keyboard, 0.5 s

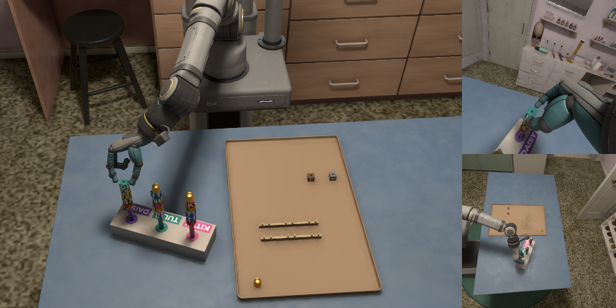R -221 843 755, -9 90 -42, -98 0 20, 13, tips 13 21 105, 12 58 106, 5 37 61. Base. Camera 1852, 0 71 70, 100 0 0

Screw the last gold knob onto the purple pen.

> d63 r53 s12 k4 q8 x1 middle 0 0 2
